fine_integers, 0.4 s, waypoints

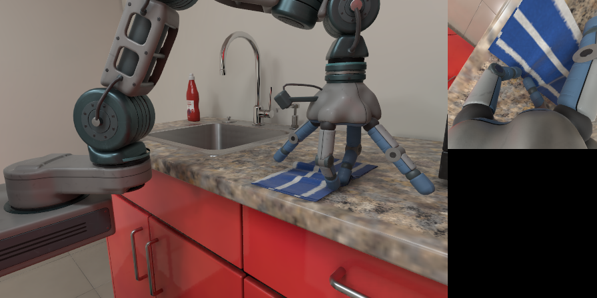R 408 -449 929, 0 0 -100, 100 0 0, 11, tips 0 -15 157, 124 0 138, 0 15 157, -124 0 138. Camera -50 -664 1096, 65 72 -23, 74 -68 -3
40751,-44870,92909,-22215,-22198,28,1099,0,-1507,15746,12397,0,13775,0,1492,15727,-12387,0,13829

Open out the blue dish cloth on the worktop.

40766,-44875,92695,-22199,-22165,33,0,0,-742,15738,12410,0,13755,0,869,15722,-12347,0,13906
